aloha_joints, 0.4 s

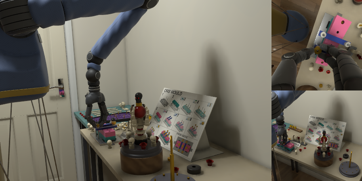R joints 102 -1 -131 130 -50 -16 -167, 419 53 102, 2 1 -100, 95 30 2, 12, tips 0 -18 176, 15 18 178, -15 15 177. Torso joints 838. Base. Camera 53 -1442 505, 37 92 -15, 92 -38 -5
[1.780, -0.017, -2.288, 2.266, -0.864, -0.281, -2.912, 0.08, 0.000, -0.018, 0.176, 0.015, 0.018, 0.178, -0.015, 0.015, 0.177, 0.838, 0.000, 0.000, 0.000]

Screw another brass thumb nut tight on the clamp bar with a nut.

[1.773, -0.013, -2.277, 2.266, -0.879, -0.280, -2.778, 0.00, 0.000, 0.004, 0.166, 0.015, 0.000, 0.171, -0.015, -0.001, 0.171, 0.838, 0.000, 0.000, 0.000]
